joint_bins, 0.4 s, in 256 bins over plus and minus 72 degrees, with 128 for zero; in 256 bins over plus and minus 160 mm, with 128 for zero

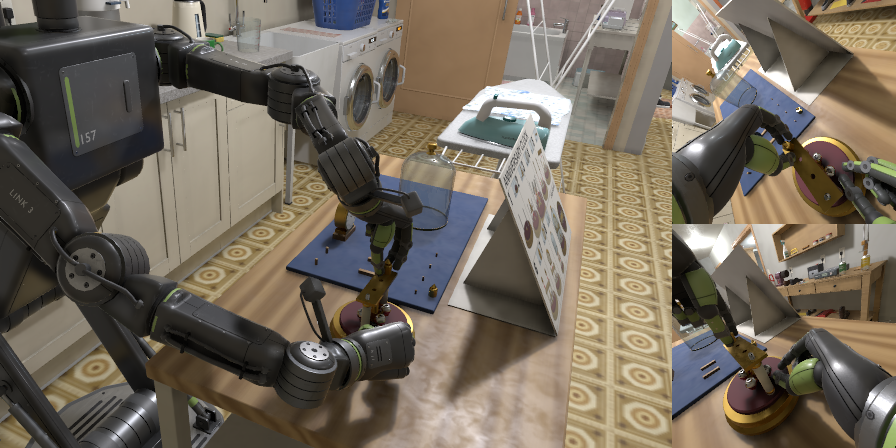R joints 57 7 -34 25 108 -60 -35, 636 -13 43, -25 81 -54, 88 42 21, 0, tips 18 38 124, 16 57 126, 6 44 75, -10 40 66, -21 39 59. L joints 87 -2 -92 49 57 -106 120, 603 66 115, 1 -1 -100, -30 -95 0, 19, tips 15 -30 125, 24 -63 125, 6 -64 125, -10 -40 66, -21 -39 59. Torso joints 440. Base. Camera 814 -677 596, -34 81 -47, 91 41 6

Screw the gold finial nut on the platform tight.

128 128 128 128 128 128 128 25 128 128 128 128 128 128 128 128 128 128 128 128 128 128 128 128 127 128 126 128 128 128 22 128 123 128 128 132 128 128 132 128 128 128 128 128 128 128 128 128 128 128
